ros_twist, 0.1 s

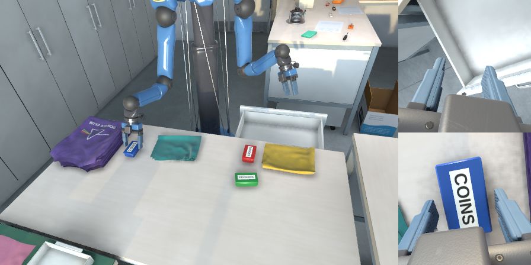R 537 -468 837, 34 -15 -93, -41 -91 0, 75. L 414 402 957, 46 17 -87, -81 -33 -49, 50. Base. Camera 1588 -155 1713, -78 3 -63, 10 99 -8

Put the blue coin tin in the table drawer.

right_twist: {linear: {x: 0.023, y: -0.010, z: -0.037}, angular: {x: 0.00, y: 0.00, z: 0.00}}
right_gripper: {position: 0.075}
left_twist: {linear: {x: 0.000, y: 0.000, z: 0.000}, angular: {x: 0.00, y: 0.00, z: 0.00}}
left_gripper: {position: 0.050}
cmd_vel: {linear: {x: 0.000, y: 0.000}, angular: {z: 0.00}}
